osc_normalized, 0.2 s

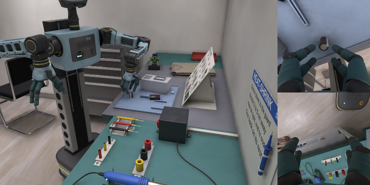R 380 -425 219, 0 0 -100, 0 100 0, 112, tips 19 -66 131, 19 66 131, -19 66 131, -19 -66 131. L 383 103 51, -14 2 -99, -14 -99 0, 37, tips 18 26 131, 19 -27 131, -19 -27 131, -19 27 131. Base. Camera 1188 -839 602, -55 72 -42, 80 60 -2

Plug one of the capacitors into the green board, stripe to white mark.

[0.000, 0.000, 0.000, 0.000, 0.000, 0.000, -1.00, 0.000, 0.000, 0.000, 0.000, 0.000, 0.000, 0.000, 0.000, 0.000, 0.000, 0.000, 0.000, -0.001, -0.002, -0.020, 0.000, 0.000, 0.000, 0.34, 0.000, 0.000, 0.000, 0.000, 0.000, 0.000, 0.000, 0.000, 0.000, 0.000, 0.000, 0.000, 0.000, 0.000, 0.000]
